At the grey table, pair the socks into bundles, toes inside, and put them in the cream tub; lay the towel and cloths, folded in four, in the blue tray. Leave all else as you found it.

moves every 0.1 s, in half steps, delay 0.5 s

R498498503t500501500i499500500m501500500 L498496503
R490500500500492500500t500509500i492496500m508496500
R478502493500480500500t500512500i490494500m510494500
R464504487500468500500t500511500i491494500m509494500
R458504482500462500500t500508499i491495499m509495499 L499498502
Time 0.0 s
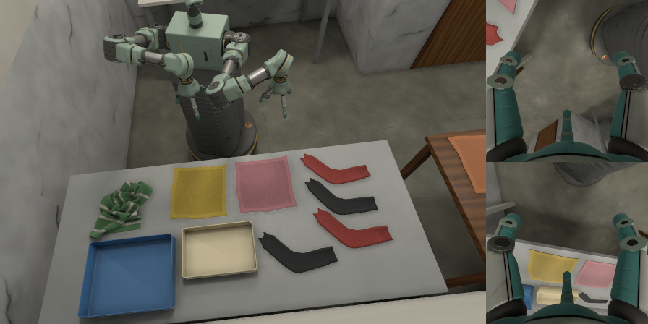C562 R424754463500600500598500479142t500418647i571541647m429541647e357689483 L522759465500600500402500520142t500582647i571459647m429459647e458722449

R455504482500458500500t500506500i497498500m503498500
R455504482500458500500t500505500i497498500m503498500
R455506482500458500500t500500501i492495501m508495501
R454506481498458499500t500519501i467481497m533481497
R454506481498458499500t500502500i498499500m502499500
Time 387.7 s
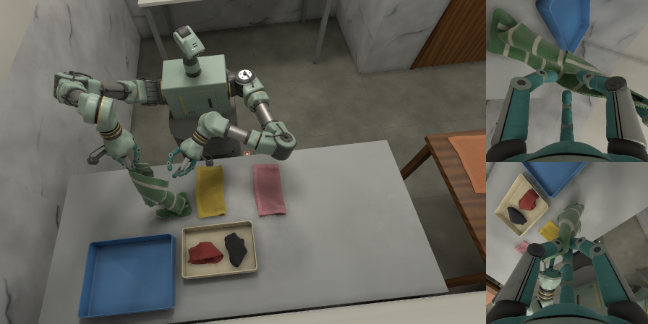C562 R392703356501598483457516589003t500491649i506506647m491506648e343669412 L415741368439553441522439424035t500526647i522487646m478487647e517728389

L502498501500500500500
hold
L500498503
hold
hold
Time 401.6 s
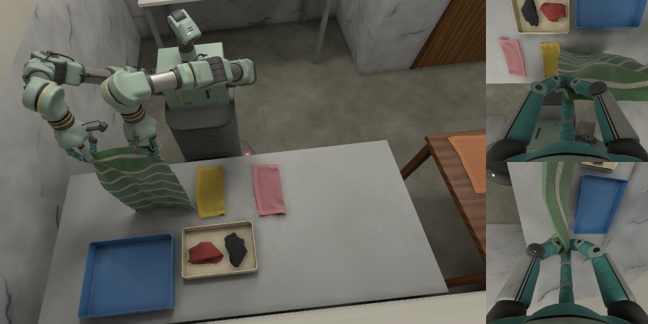C562 R366684354501598483468484407002t500492648i504505646m489504648e331651420 L414685358502598482418491443000t500506647i506498647m490495648e462654412

R503446502e499448494 L503448502e498450493
R502456504e495454493 L505458504e506452489
R502472504e495470493 L505472504e505468491
hold
hold
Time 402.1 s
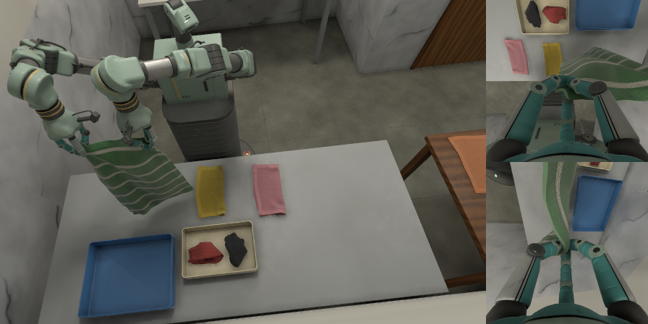C562 R366673354501598483468484407002t500492648i504505646m489504648e331640420 L414673358502598482418491443000t500506647i506498647m490495648e462643412

hold
hold
hold
hold
hold
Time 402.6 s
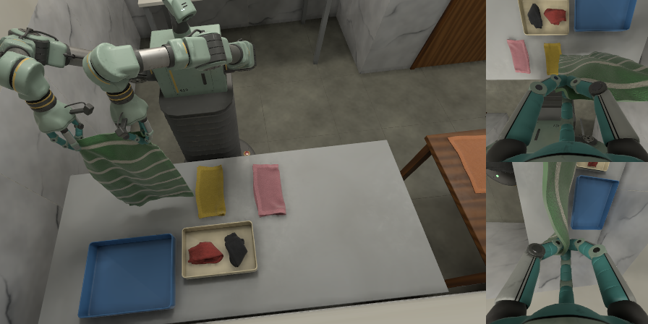C562 R366667354501598483468484407002t500492648i504505646m489504648e330634420 L414667358502598482418491443000t500506647i506498647m490495648e464636411

hold
hold
hold
hold
hold
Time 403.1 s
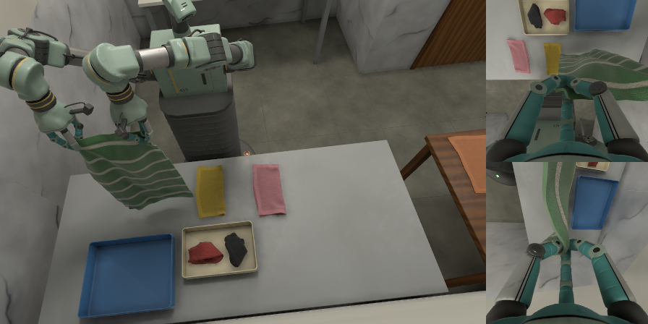C562 R366667354501598483468484407002t500492648i504505646m489504648e330634420 L414667358502598482418491443000t500506647i506498647m490495648e463636411

hold
hold
hold
B500501500
B500506500
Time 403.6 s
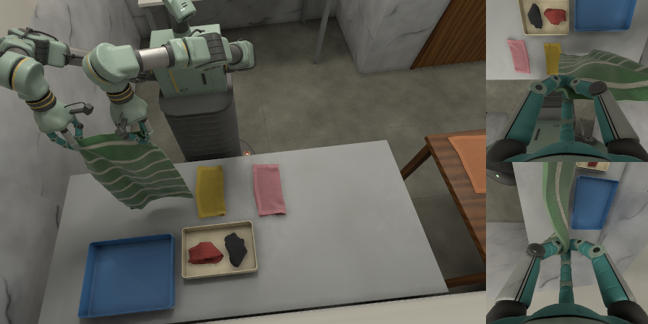C562 R366667354501598483468484407002t500492648i504505646m489504648e330634420 L414667358502598482418491443000t500506647i506498647m490495648e463636411

B500513500
B500521500
B500529500
B500536500
B500542500
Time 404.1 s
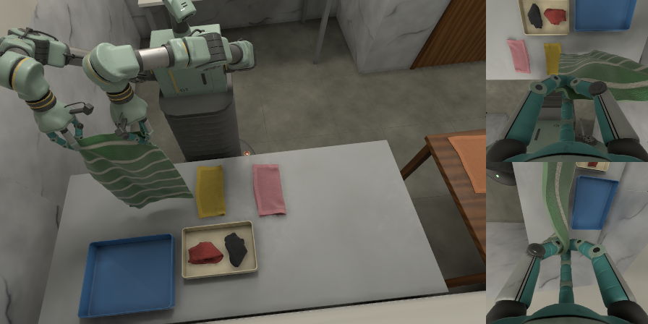C562 R366667354501598483468484407002t500492648i504505646m489504648e331634420 L414667358502598482418491443000t500506647i506498647m490495648e464636411

B500548500
B499554500
B499559499
B500562499
B500566500
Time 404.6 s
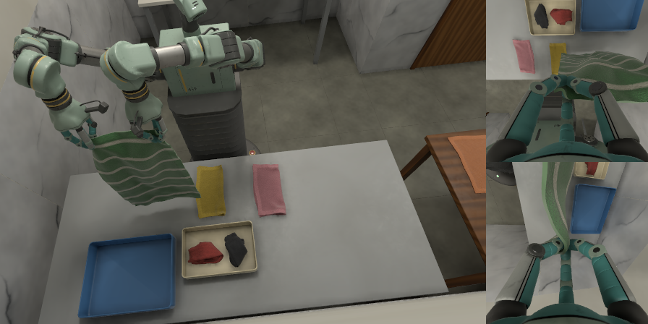C562 R381667355501598483468484407002t500492648i504505646m489504648e348633421 L429667360502598482418491443000t500506647i506498647m490495648e482636412

B500569501
B499571500
B500572499
B500573500
B500573500
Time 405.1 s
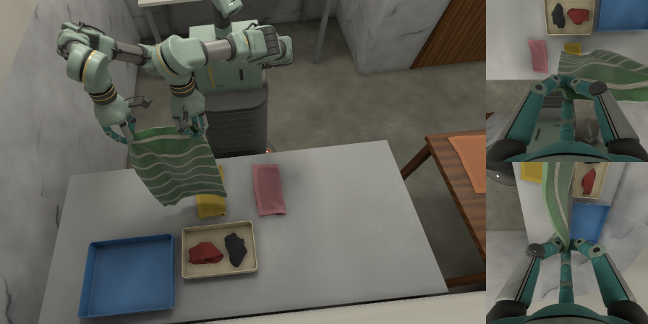C562 R415667359501598483467484407002t500492648i504505646m489504648e380634425 L463667363502598482418491443000t500506647i506498647m490495648e513636415

B499572500
B499569500
B500566500
B500563499
B500559499
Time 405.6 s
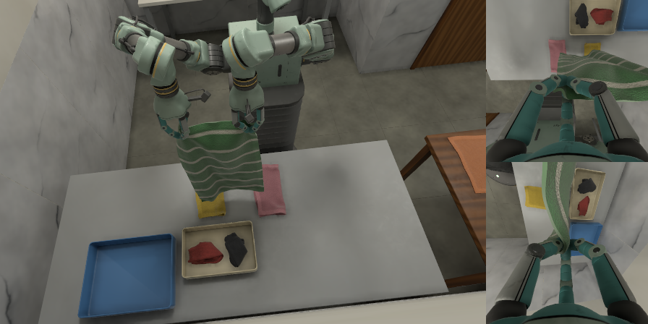C562 R450667362501598483468484407002t500492648i504505646m489504648e418634428 L498667366502598482418491443000t500506647i506498647m490495648e551636419

B499554500
B500549500
B500543500
B500536500
B499529500
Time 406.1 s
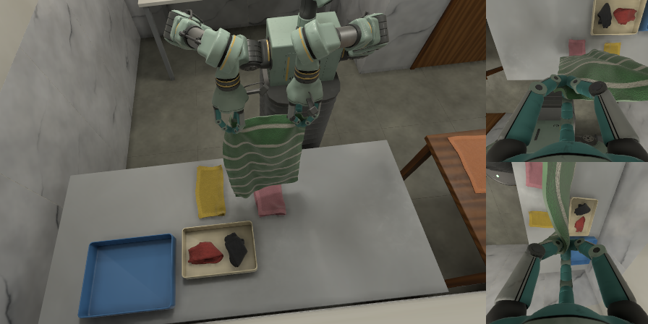C562 R486667365501598483467484407002t500492648i504505646m489504648e453634432 L534667370501598482418491444000t500506647i506498647m490495648e585637422

B500522500
B500514500
B500507500
hold
hold
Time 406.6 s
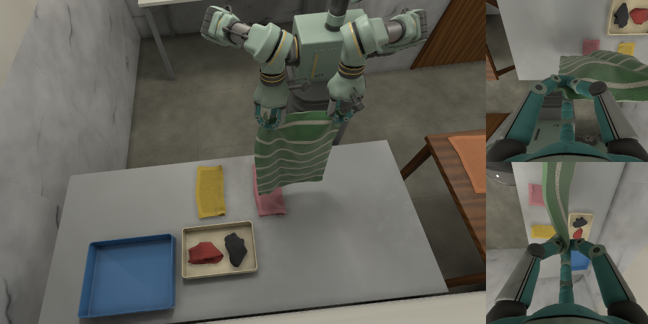C562 R510667368501598483467484407002t500492648i504505646m489504648e475634434 L558667372501598482418491444000t500506647i506498647m490495648e607636424

hold
hold
hold
R508496503
L503500505
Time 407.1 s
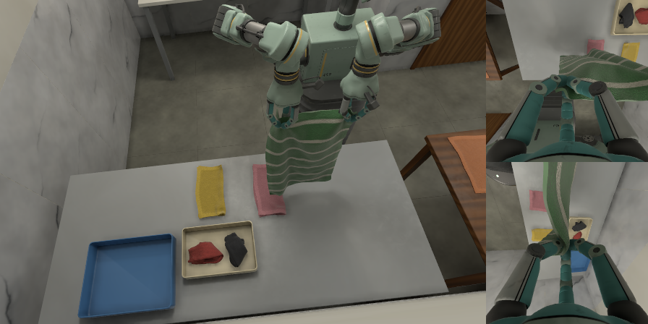C562 R515667368501598483467484407002t500492648i504505646m489504648e478634434 L563667372501598482418491444000t500506647i506498647m490495648e611637425

hold
hold
hold
hold
hold
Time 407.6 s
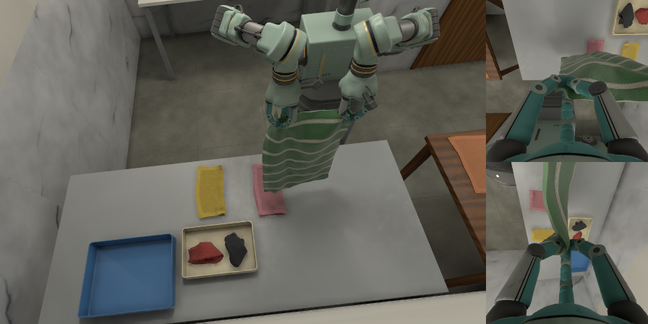C562 R515667368501598483467484407002t500492648i504505646m489504648e479634434 L563667372501598482418491444000t500506647i506498647m490495648e612636425

hold
hold
hold
L502498504
hold
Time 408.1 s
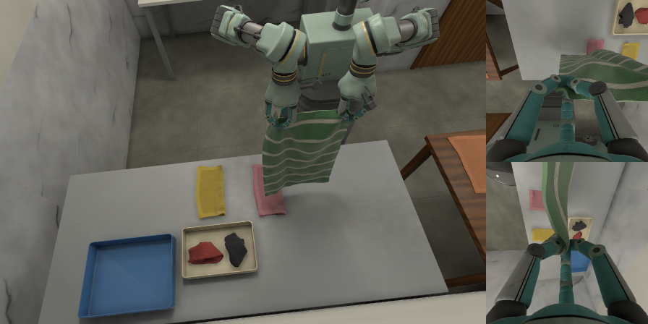C562 R514667368501598483467484407002t500492648i504505646m489504648e479634434 L562667372502598482418491444000t500506647i506498647m490495648e612636425

hold
hold
hold
hold
hold
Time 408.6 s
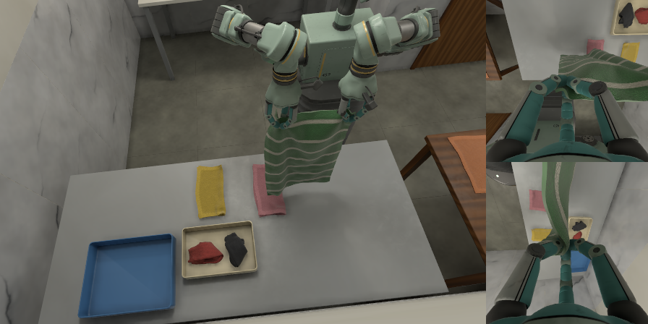C562 R514667368501598483467484407002t500492648i504505646m489504648e479634434 L562667372501598482418491444000t500506647i506498647m490495648e611637425

hold
hold
hold
hold
hold
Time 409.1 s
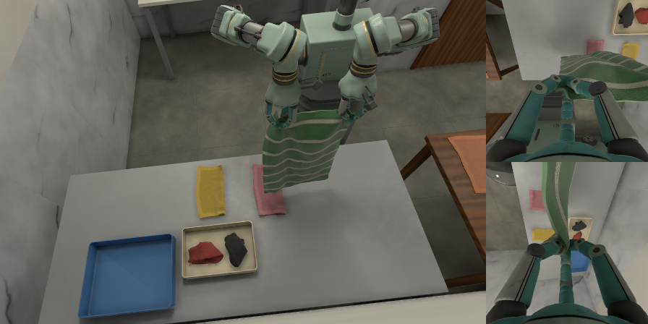C562 R514667368501598483467484407002t500492648i504505646m489504648e479634434 L562667372501598482418491444000t500506647i506498647m490495648e611636425

hold
hold
hold
hold
hold
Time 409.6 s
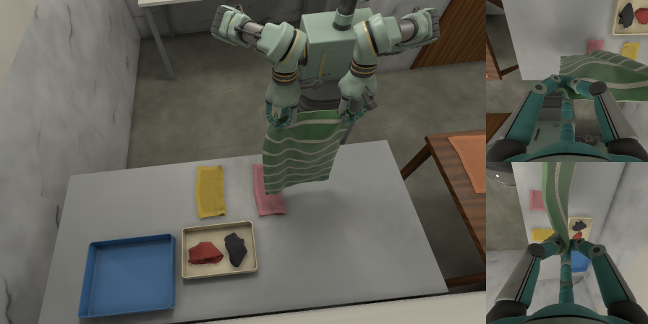C562 R514667368501598483467484407002t500492648i504505646m489504648e479634434 L562667372501598482418491444000t500506647i506498647m490495648e611636425

hold
hold
hold
hold
hold
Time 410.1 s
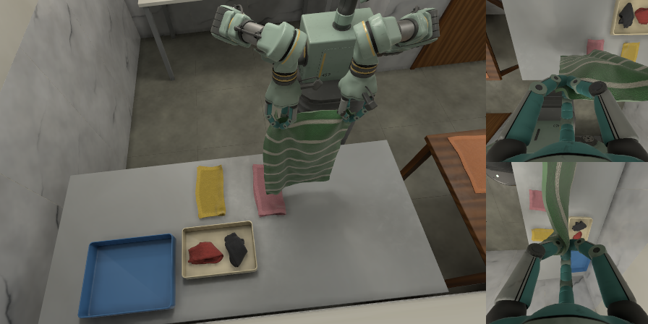C562 R514667368501598483467484407002t500492648i504505646m489504648e479634434 L562667372501598482418491444000t500506647i506498647m490495648e611636425

hold
hold
hold
hold
hold
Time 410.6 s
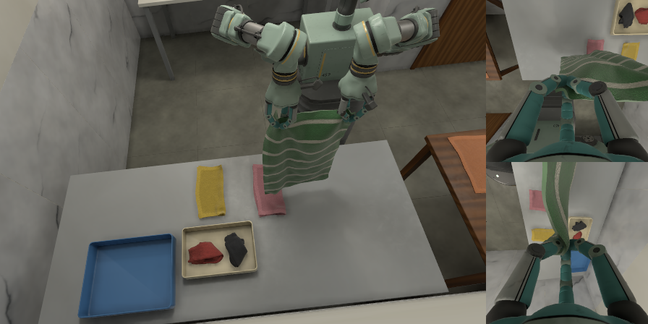C562 R514667368501598483467484407002t500492648i504505646m489504648e479634434 L562667372501598482418491444000t500506647i506498647m490495648e611636425

hold
hold
hold
hold
hold
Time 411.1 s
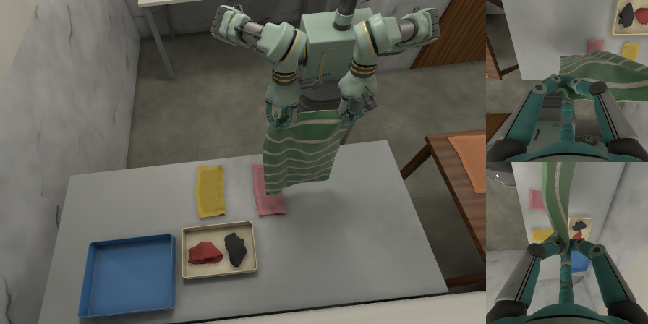C562 R514667368501598483467484407002t500492648i504505646m489504648e479634434 L562667372501598482418491444000t500506647i506498647m490495648e611636425

hold
hold
hold
hold
R526498490496502499500 L529500490496500499500
R551500474488502499500 L553502475488500499500
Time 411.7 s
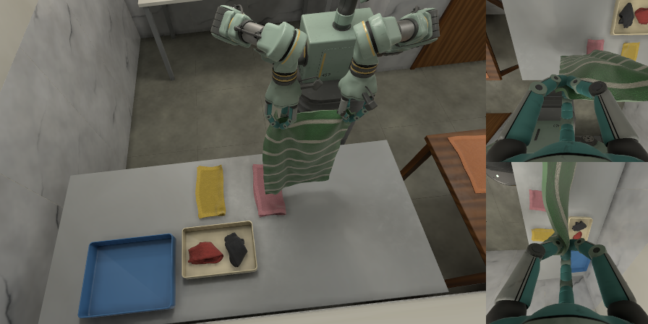C562 R514667368501598483467484407002t500492648i504505646m489504648e479634434 L562667372501598482418491444000t500506647i506498647m490495648e611636425

R571502462484504498500 L574504461486500499500
R582504455482504496500 L583506456483500499500
R582506455482504496500 L582506455483500499500
R577506454482502496500 L578506457483500499500
R573504456481502495500 L573504456481500498500
R572504455481502495500 L570506456481500498500
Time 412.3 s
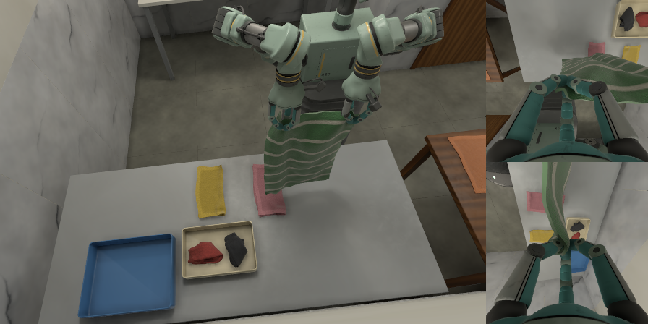C562 R519667365502598479466480408002t500492648i504505646m489504648e481634432 L567668369502598478418489444000t500506647i506498647m490495648e618636423

R570504453481504495500 L572506455481500498500
R570506451482504496500 L570506453483500499500
R567506451481504498500 L571506452483500499500
R566508452481504498500 L567508451483500499500
R561508452481504498500 L561508452481500498500
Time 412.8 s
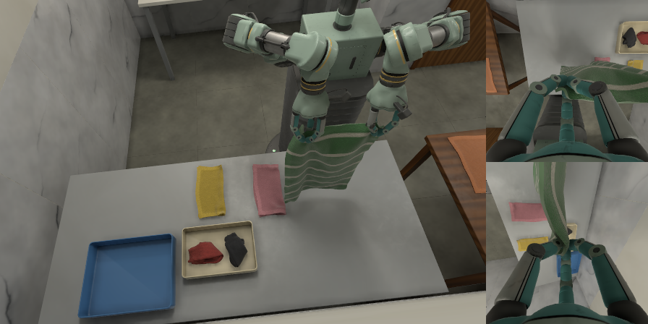C562 R534669355503594467464471412002t500492648i503505646m489504648e488635425 L582669359503594467418483446000t500506647i506498647m490495648e632637421

R557506451481504495500 L557508451481500498500
R553508450481502495500 L554506451481500498500
R550508450481502495500i477483480 L550508450481500498500
R545508449482502496500 L547508450481500498500
R544508448482504496500 L544508448481500498500
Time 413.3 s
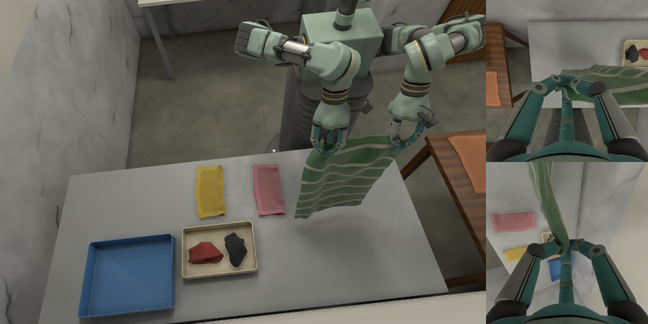C562 R547671344504590456460461417002t500492648i503505646m489504649e496637418 L595671348504590456418478448000t500506647i506498647m490495648e643639419

R541508445481502498500 L541508445483500499500
R537508443481502498500 L537510443483500499500
R534508440481500498500 L537510440481500498500
R532508436481500498500 L535510436481500498500
R533510432481500498500 L533510432481500498500
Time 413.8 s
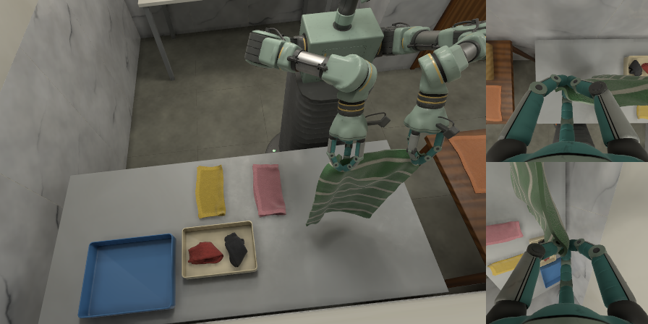C562 R556673333505584446458453423002t500492648i503505646m489504649e504639413 L605673338505584445417473451000t500506647i506498647m490495648e650643417

R531510428481500498500 L534510428480500499500
R533512426481500498500 L534512428480500499500
R532510424480500499500 L534510425481500498500
R531510425480500499500 L533512426481500498500
R530512427480500499500 L530512427481500498500
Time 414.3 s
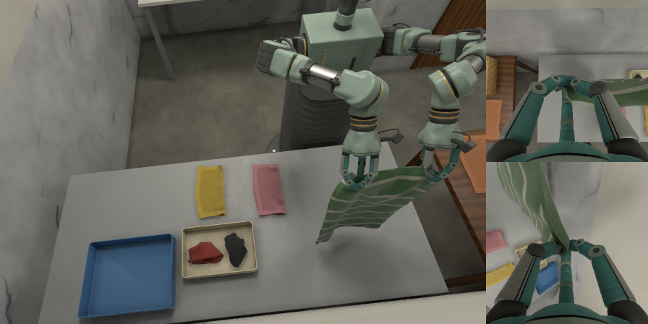C562 R563674320506577436456444429002t500492648i502506646m489504649e511644407 L612675324506577436417468454000t500506647i506498647m490495648e653649414

R529512428481500498500 L529512428481500498500
R527512430480500497500 L527512430481500498500
R524512435480500497500 L526512434481500498500
R521514438481500498500 L523512439481500498500
R518514445481500498500 L521514445481500498500
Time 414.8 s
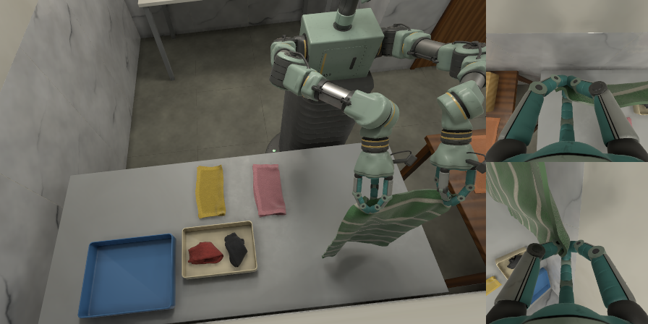C562 R570677304506568427456437437002t500492648i499506644m489504649e522651401 L619677309506568427417463458000t500506647i506498647m490495648e652656409

R516514451480500499500 L517514452481500498500
R514514460480500499500 L517516460480500497500
R510516467481500498500 L513514467478500498500
R507514478481500498500 L510516477481500498500
R504516488481500498500 L507516488483500499500
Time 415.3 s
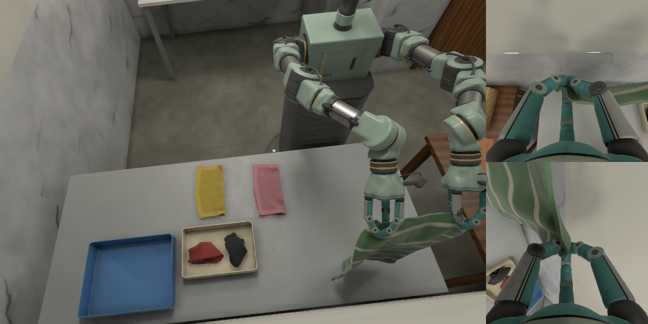C562 R575680290507559420455430445002t500492648i498506644m489504649e533660396 L623680295507559420417459463000t500506647i506498647m491495648e647663405

R503516502 L502516501
R497518513496500499500 L499516512496500499500
R496518525503500500500 L497516523500500500500
R496516535 L497516533504500501500
R494518546507498501500 L495516545506500502500
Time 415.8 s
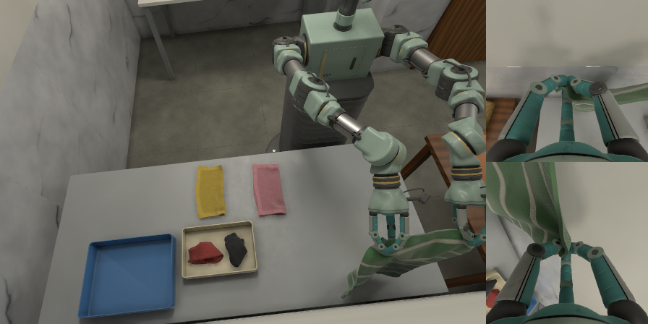C562 R577683282508547412454424455002t500492648i498506644m489504649e536666394 L626684287508548412416456468000t500506647i506498647m491495648e648669403

R493518553 L495518552507500501500
R493520561507500501500 L494520559507500501500e540502511
R493522563507500501500 L494522562507500501500
R492522565507500501500 L493522563507500501500
R493524563507500501500 L493522563
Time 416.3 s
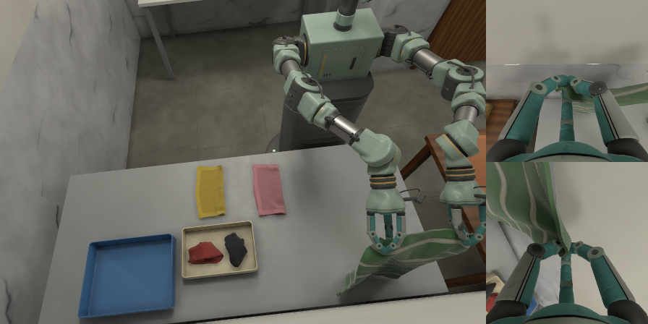C562 R577687286508548413454424454002t500492648i498506644m489504649e530664394 L626687290508548413416456468000t500506647i506498647m491495648e654669404

R493524561507500501500 L494524562507500501500
R493526558507500501500 L495524557507500501500
R493526553507500501500 L493526553507500501500
R494528549507500501500 L494528549507500501500
R496530548507500501500 L494530546507500501500
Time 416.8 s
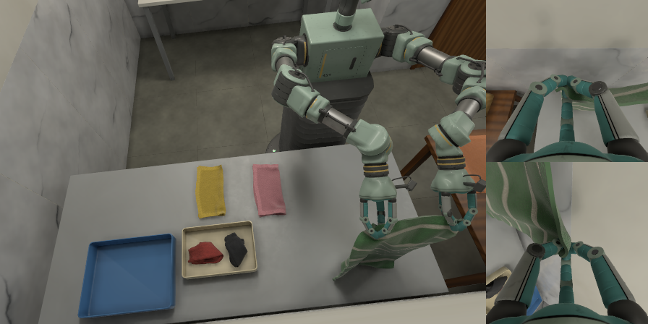C562 R576691297508552415455426451002t500492648i498506644m489504649e520659397 L625692302508552415416457466000t500506647i506498647m491495648e664668408

R494532546507500501500 L497532546507500501500
R495534545507500501500 L495534545
R495536545507500501500 L495536545507500501500
R494536543 L495538545507500501500
R494538543506500502500 L496540543507500501500
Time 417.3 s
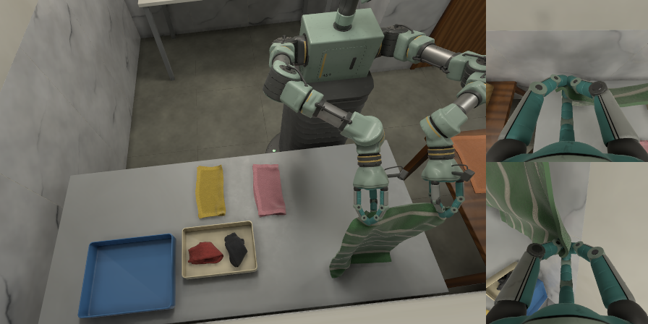C562 R575697307508556417455428447002t500492648i498506644m489504649e514657399 L624697312507556417416458464000t500506647i506498647m491495648e670667410

R495540542507500501500 L494540543507500501500
R496538540507500501500 L496538540507500501500
R496528530 L496528530
R498516519
hold
